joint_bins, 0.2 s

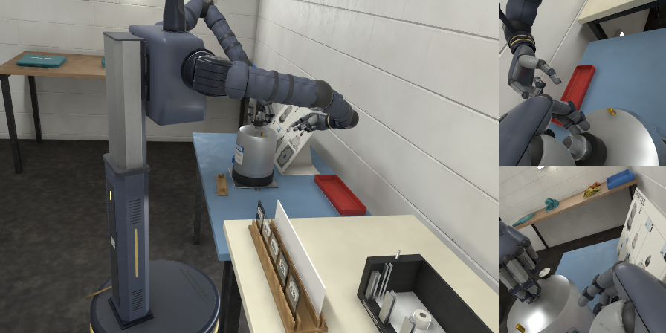R joints 84 24 -118 48 -3 76 138, 553 -83 992, -73 46 -50, 54 84 0, 16, tips 15 25 124, 16 68 126, 6 44 74, -10 40 66, -21 39 60. L joints 121 25 -141 116 80 -12 31, 456 38 991, 0 1 -100, -43 90 1, 49, tips 15 -15 124, 24 -79 126, 6 -79 125, -10 -40 66, -21 -39 59. Torso joints 750. Base. Camera -510 -1206 1502, 55 72 -42, 82 -56 10

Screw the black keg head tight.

128 129 128 129 128 128 128 41 128 128 128 128 128 128 128 128 128 128 128 128 128 128 128 114 141 148 136 81 98 181 132 128 128 128 128 128 128 128 128 128 128 128 128 128 128 128 128 128 128 128
